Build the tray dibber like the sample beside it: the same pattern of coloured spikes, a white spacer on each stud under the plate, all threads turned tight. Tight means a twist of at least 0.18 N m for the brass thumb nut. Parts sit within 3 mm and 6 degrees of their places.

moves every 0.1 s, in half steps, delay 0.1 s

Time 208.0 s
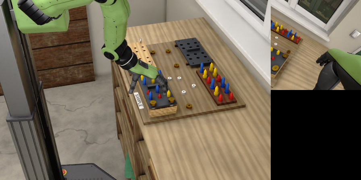C538 R504704513500600500600500506096t515488623i521606624m504606625r487607622e479591479

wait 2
Ri501500500r500489501
Ri502500500m501500500r500458494
Rm502500500r502436467
Rm502500500r503448447
Ri501500500r502476456
Rr501496478
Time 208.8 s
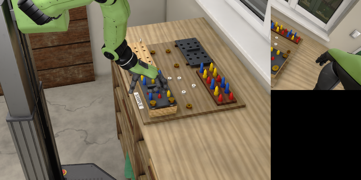C538 R504704513500600500600500506096t515488623i523606624m506606625r490540575e479591479

Rr500499493
Rr500500495
hold
R501498498r500501498
R506496494499500496500
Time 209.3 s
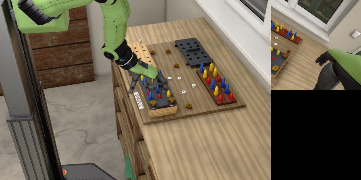C538 R504704513500600500600500506096t515488623i524605624m506606625r490540566e479591478

R510492491498502494500
R513490488500502494500
R516488483500504492500
R520486477498504488500
R523482472496504487500
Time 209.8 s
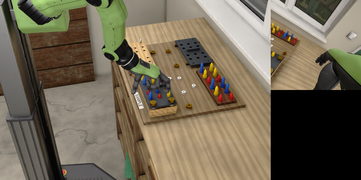C538 R509701509507600499600493503096t515488623i524605624m506606625r490540566e474591472

R524480470498506486500
R523478466498506486500
R524478461495508485500
R524476455495508483500
R523476453495510483500
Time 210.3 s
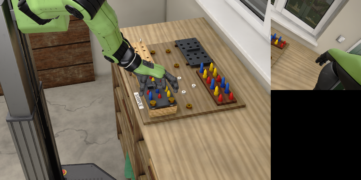C538 R516695499521598495598479498096t515488623i524605624m506606625r490540566e462596460

R520476450495512483500
R518478449493512483500
R515480447493514485500
R514484443493514485500
R510486445493516485500
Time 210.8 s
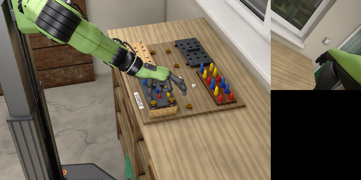C538 R521690484534593486593465488096t515488623i524605624m506606625r490540566e446608448

R504492444494516487500
R501498448495518489500
R498504453495518491500
R498508459496518495500
R497516463499518496500
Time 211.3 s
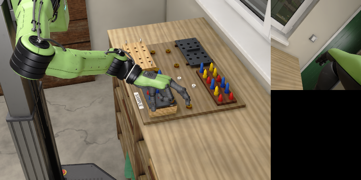C538 R521690470539589476586456475096t515488623i524605624m506606625r490540566e429629442

R495522470499516498500
R494528481500516500500
R496530487501516502500
R501532491503514503500
R506528492504516505500
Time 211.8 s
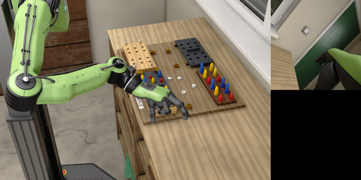C538 R520698465534590472582457462096t515488623i524605624m506606625r490540566e419659449

R510528497502516508500
R511530509505514511500
R515532521508510512500
R516532531508506512500
R519530540510502514500
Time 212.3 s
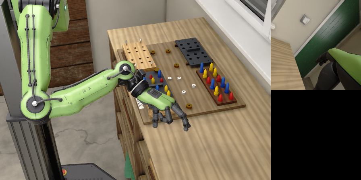C538 R523706467523594473581466452096t515488623i524605624m506606625r490540566e424684465

R520528552510498514500
R523524560512496513500
R524520566512494513500
R526514570512490513500
R524510572512488513500
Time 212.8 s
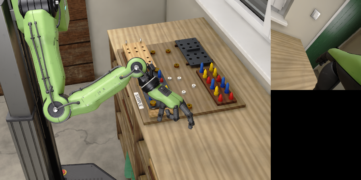C538 R529713485511598485586483452096t515488623i524605624m506606625r490540566e436697485

R524506570512488511500
R521502569511488509500
R520498565509486508500
R519496561508486506500
R515494556508488506500
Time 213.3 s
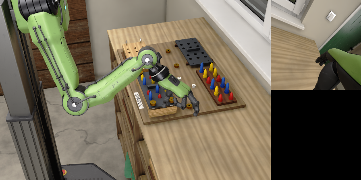C538 R534713501504600494592494461096t515488623i524605624m506606625r490540566e446702501

R513494548506490505500
R510496539506490505500
R508496531505492503500
R505496522
R504496511502498501500
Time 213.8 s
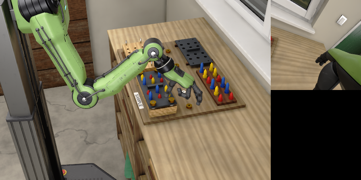C538 R537712512500600500595500469096t515488623i524605624m506606625r490540566e451702509

R502498506
hold
hold
hold
R500486500
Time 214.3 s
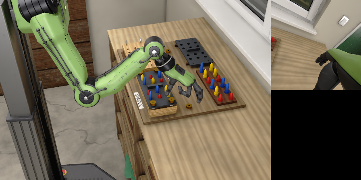C538 R537711513500600500595501470096t515488623i524605624m506606625r490540566e452702510

R500470500
R500460500499502498500
R500462500500502500500
R500476500
hold
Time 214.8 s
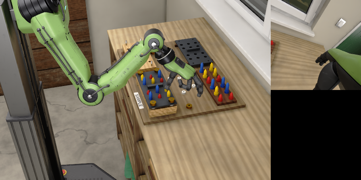C538 R537703513500600500595500469096t515488623i524605624m506606625r490540566e456700510

hold
hold
B500500502
B500500507
B500500515
B500500523
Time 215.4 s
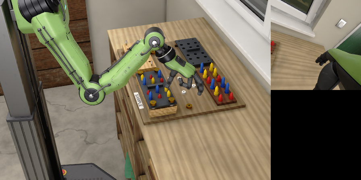C538 R538703517500600500596500471096t515488623i524605624m506606625r490540566e457700511

B500500530
R501500502 B500500537
B500500544
B500500551
R501500502 B500500557
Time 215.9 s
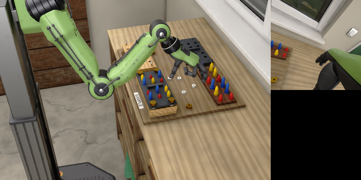C538 R545704540500600500599500487096t515488623i524605624m506606625r490540566e465700520

B500500563
B500500567
R499498502 B500500572
B500500575
B500500579
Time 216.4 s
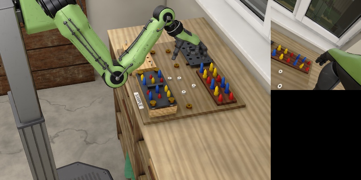C538 R547703580500600500599500513096t515488623i524605624m506606625r490540566e475700539

B500500581
B500500583
B500500584
B500500585
B500500584
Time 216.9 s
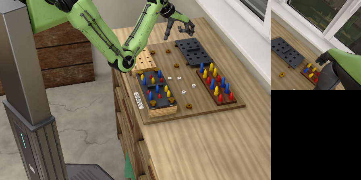C538 R536703625500600500590500543096t515488623i524605624m506606625r490540566e481700564

B500500583
B500500581
B500500579
B500500575
B500500571
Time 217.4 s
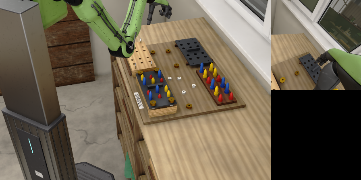C538 R516703660500600500575500566096t515488623i524605624m506606625r490540566e478700589

B500500566
B500500561
B500500556
R500500500 B500500550
B500500544
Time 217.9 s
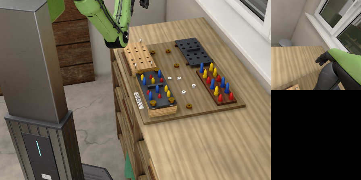C538 R493703684500600500559500581096t515488623i524605624m506606625r490540566e472700606

B500500536
R499500498 B500500529
B500500521
B500500514
R502500499 B500500507
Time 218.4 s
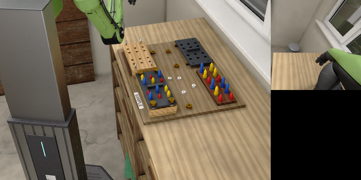C538 R481703692500600500550500586096t515488623i524605624m506606625r490540566e468700613

hold
hold
hold
B493500499
B478500496
B462500492
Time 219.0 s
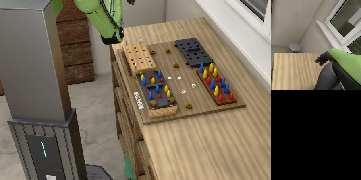C538 R480704692500600499550501587096t515488623i524605624m506606625r490540566e467700609

B453501489
B451501488
B456500491
B469500495
hold
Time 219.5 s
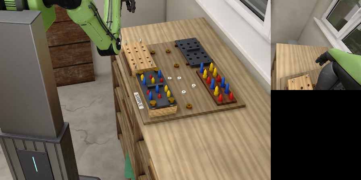C538 R480703661500600501553500585096t515488623i524605624m506606625r490540566e465700584

hold
hold
hold
hold
hold
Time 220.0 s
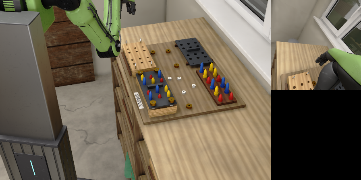C538 R481704664500600500553500585096t515488623i524605624m506606625r490540566e465700584

hold
hold
hold
hold
B500500499
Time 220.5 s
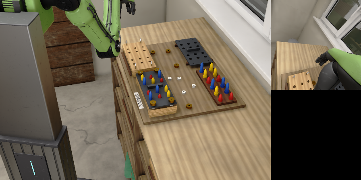C538 R481704663500600500553500585096t515488623i524605624m506606625r490540566e465700584

B500500491
B500500475
B500500457
R503500497 B500500443
B500500436
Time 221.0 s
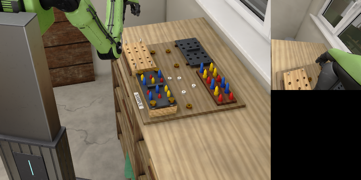C538 R494704652500600500563500578096t515488623i524605624m506606625r490540566e469700575

B500500434
B500500437
R499500502500500500500 B500500446
B500500460
B500500478
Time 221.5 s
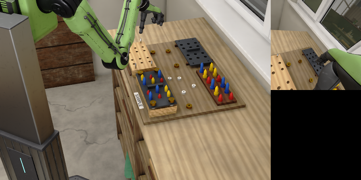C538 R514704630500600500577500564096t515488623i524605624m506606625r490540566e475700559

hold
R499500502
hold
hold
hold
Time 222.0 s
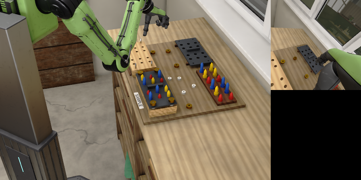C538 R516704627500600500578500562096t515488623i524605624m506606625r490540566e475700558

hold
R500502500
R498512501e500512500
R498528501e500530500
R500542500e500542500
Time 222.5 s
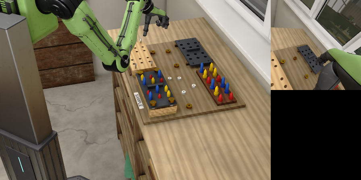C538 R516706627500600500578500562096t515488623i524605624m506606625r490540566e475703558

R500552500e497546497
R500554500e496546495
R500546500e499544498
R498542501e500542500
R498538501e501540502
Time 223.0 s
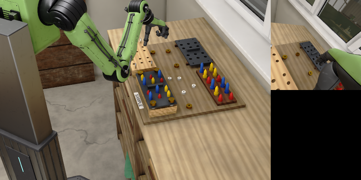C538 R516719627500600500578500562096t515488623i524605624m506606625r490540566e474715557

R500540500e501540502
R500540500e500542500
R500542500e500542500
R500536500e501540504
R500524500e504532507
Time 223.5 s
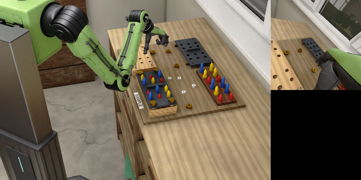C538 R516730627500600500578500562096t515488623i524605624m506606625r490540566e474726557

hold
hold
hold
R498502501
hold
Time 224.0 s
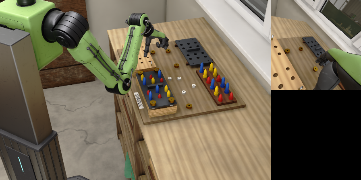C538 R516732627500600500578500562096t515488623i524605624m506606625r490540566e475728558

R506502498500502500500t500505501i500491501m500494500
R520506490500510500500t500512501i500485501m500488500
R535508483500516500500i500486500m500488500
R542508481500520500500t500513500i500489500m500488500
R544506480500520500500t500513500i500488500m500488500
